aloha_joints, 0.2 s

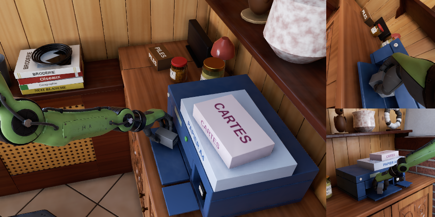R joints 3 21 57 -11 0, 491 -408 37, 21 -36 -91, 98 6 20, 30, tips 16 24 124, 21 68 126, 4 69 125, -13 69 122. Torso joints 944. Camera -90 -767 772, 63 38 -67, 52 -85 1
[0.055, 0.372, 0.998, -0.196, 0.000, 0.31, 0.016, 0.024, 0.124, 0.021, 0.068, 0.126, 0.004, 0.069, 0.125, -0.013, 0.069, 0.122, 0.944]

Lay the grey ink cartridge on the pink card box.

[-0.020, 0.396, 1.131, -0.206, 0.008, 0.15, 0.017, 0.041, 0.120, 0.021, 0.059, 0.123, 0.004, 0.063, 0.124, -0.013, 0.066, 0.121, 0.944]
